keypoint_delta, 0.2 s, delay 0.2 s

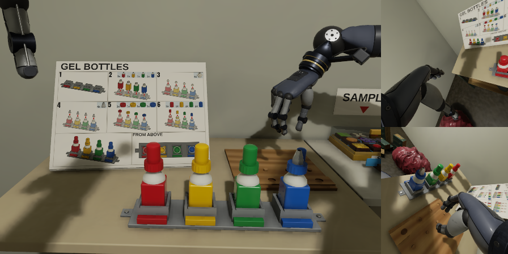R 243 214 668, 0 100 -1, -91 0 -42, 37, tips 15 20 124, 23 72 125, 6 73 125, -10 40 66, -21 39 59. L -179 28 285, 0 100 0, 75 0 -66, 96, tips 15 12 123, 21 -106 124, 4 -106 125, -13 -107 122, -28 -104 102. Base. Camera 351, 1 31 95, 100 -2 0

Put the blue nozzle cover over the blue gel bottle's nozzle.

R557528574494500503507501497t500500500i501501500m500500500r500500500l501500499 L500500500 B500500500
